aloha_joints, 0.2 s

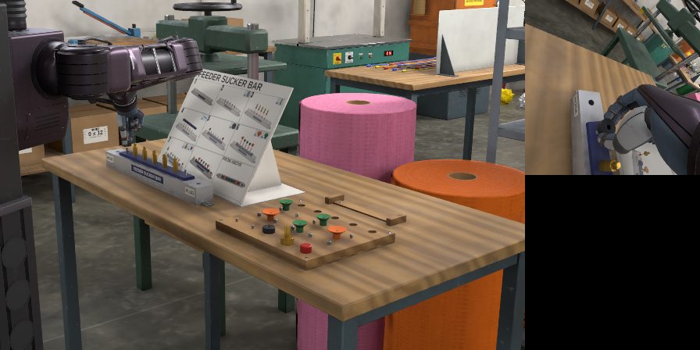R joints 90 7 -107 85 55 -54 69, 541 122 85, 0 0 -100, 90 44 0, 20, tips 13 22 104, 20 54 106, 6 54 105, -8 36 47, -18 35 43. Torso joints 639. Base. Camera -1039 -1154 550, 85 46 -27, 48 -88 0
[1.564, 0.114, -1.867, 1.481, 0.966, -0.942, 1.197, 0.24, 0.013, 0.022, 0.104, 0.020, 0.054, 0.106, 0.006, 0.054, 0.105, -0.008, 0.036, 0.047, -0.018, 0.035, 0.043, 0.639, 0.000, 0.000, 0.000]

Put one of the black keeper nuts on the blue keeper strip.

[1.562, 0.113, -1.869, 1.482, 0.957, -0.943, 1.202, 0.06, 0.014, 0.031, 0.102, 0.019, 0.049, 0.104, 0.006, 0.050, 0.104, -0.008, 0.035, 0.048, -0.018, 0.035, 0.043, 0.639, 0.000, 0.000, 0.000]
